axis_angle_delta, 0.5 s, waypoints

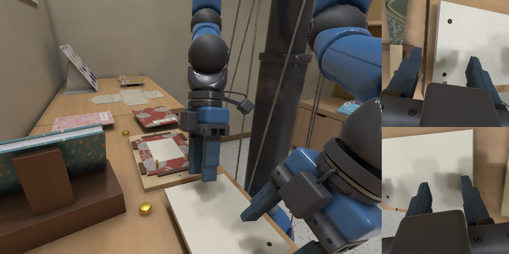R 417 197 81, 25 27 -93, -12 -95 -30, 42. L 442 362 80, 29 -37 -88, -30 -91 28, 62. Base. Camera 633 458 323, -54 -74 -40, -81 58 0

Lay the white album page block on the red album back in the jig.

right position: -0.1 -0.1 0.0; rotation: 0.26 -0.97 -0.02 0.1
left position: -0.1 -0.1 0.1; rotation: -0.61 -0.14 0.78 0.5
base: 0.8 0.3 0.0
